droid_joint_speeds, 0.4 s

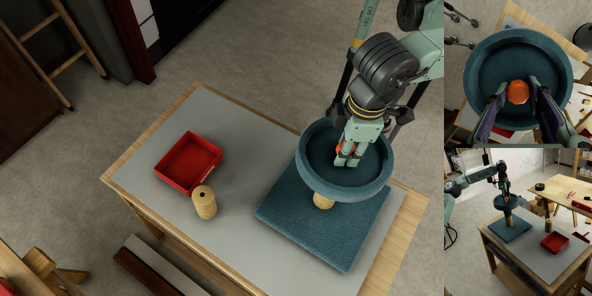R joints -27 119 87 68 63 103 -151, 787 -112 306, 0 0 -100, 96 27 0, 37. Torso joints 578. Camera 1210 -169 922, -46 -26 -85, -38 92 -8

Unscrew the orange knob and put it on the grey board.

[-0.01, 0.02, 0.05, 0.02, -0.04, -0.04, -0.38, 0.99, 0.000]
